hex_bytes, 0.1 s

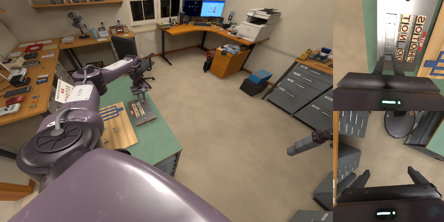R 369 281 68, 0 100 0, -82 0 58, 110. L -188 587 609, 0 100 0, -89 0 -45, 26. Base. Head 35 50. Camera 661, 0 77 64, 100 0 0

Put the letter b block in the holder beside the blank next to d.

8008008008008008000008598B87A2802801888C39800800800800800
